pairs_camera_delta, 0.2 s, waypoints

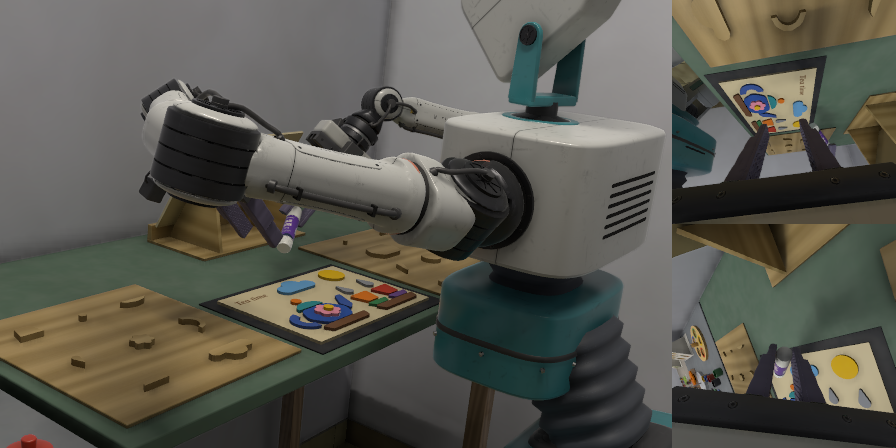R -74 -17 1458, -61 77 -17, 69 62 37, 24. L -114 12 1216, 35 60 72, -79 -23 57, 50. Camera 469, 9 -96 -25

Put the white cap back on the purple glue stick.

R: position x=-4 y=-9 z=+22 rotation rx=+18.4 ry=-15.5 rz=+6.6 grip=-24 | L: position x=+0 y=+2 z=-4 rotation rx=-0.3 ry=+0.2 rz=+0.0
